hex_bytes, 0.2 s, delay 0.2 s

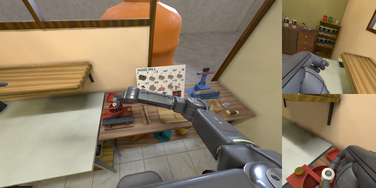R -169 483 368, -46 87 -20, -40 0 92, 10, tips 14 23 91, 15 53 92, 5 38 54, -9 35 49, -18 34 44. L -467 186 198, -36 56 74, 90 0 44, 81, tips 13 10 103, 18 -89 104, 3 -89 105, -11 -90 102, -24 -88 86. Base. Head -9 46. Camera 667, 0 72 70, 100 0 0

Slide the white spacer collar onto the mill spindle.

7BE800873800800800FFF800800800800800800800800800800800800800800800800800800800800800000800800800800800800800800800800800800800800800800800800800800
